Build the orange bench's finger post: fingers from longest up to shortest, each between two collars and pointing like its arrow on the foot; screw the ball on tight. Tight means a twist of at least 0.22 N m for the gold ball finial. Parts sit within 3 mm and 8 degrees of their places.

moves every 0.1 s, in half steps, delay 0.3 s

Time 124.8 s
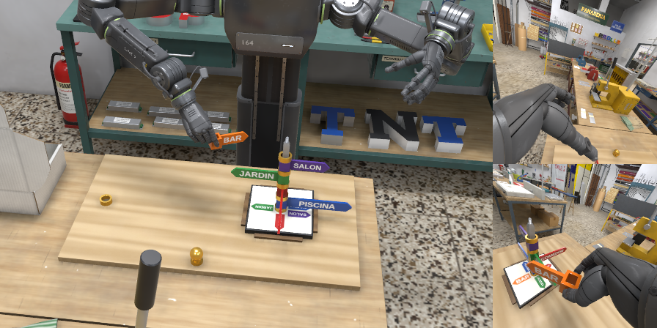C539 R484723548539590516537501407013t513521604i513555605m506537553r491535547l482535543e405663612 L582661521418555486483500598080t513510603i518411604m503411605r489410602l476412586e638688603

R577452490500444498500
R579458490502444498500
R581462488502444498500e585510425
R583468488500444498500e591510429
R585474488500446498500e602510430
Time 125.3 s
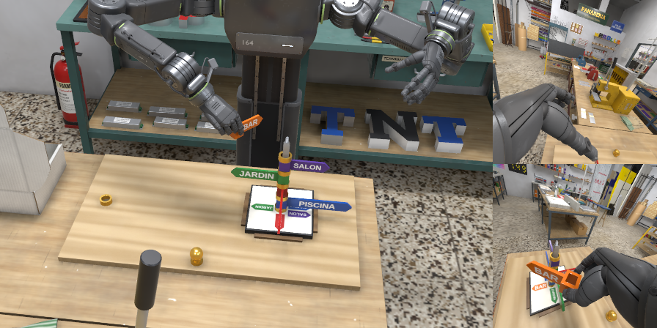C539 R498712546532590530569500427013t513521604i513555605m506537553r491535547l482535543e414665600 L583661521418555486483500598080t513510603i518411604m503411605r489410602l476412586e638688603

R585482488500446498500e610516433
R585490488500446498500e618518438
R581498488500450498500e621520446
R573504491500454500500e620512456
R558508494500464500500e601510468
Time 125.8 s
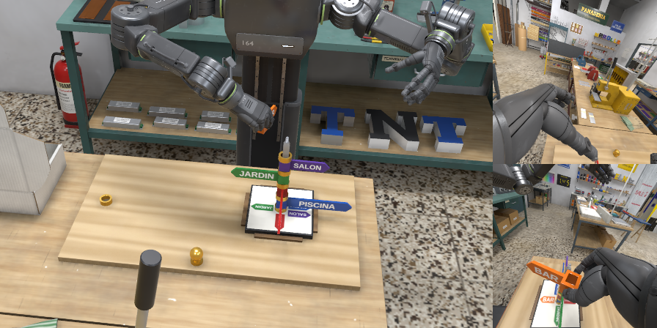C539 R513707543519590540590500457013t513521604i513555605m506537553r491535547l482535543e431667587 L583661521418555486483500598080t513510603i518411604m503411605r489410602l476412586e638688603

R542506498500472500500e580504480
R524504500e551504489
hold
hold
hold
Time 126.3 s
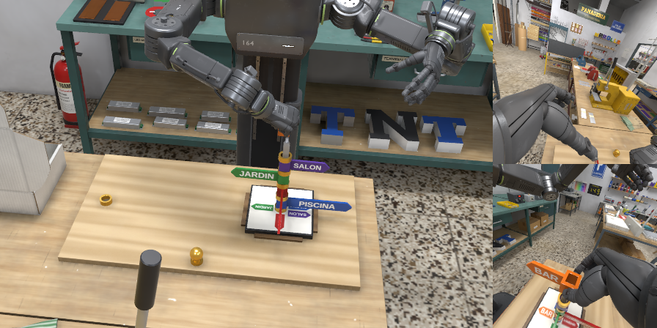C539 R527707540506589545599500486013t513521604i513555605m506537553r491535547l482535543e452669579 L583662521418555486483500598080t513510603i518411604m503411605r489410602l476412586e638688603

hold
hold
hold
hold
R496498504t504529488r500501500
R494498505
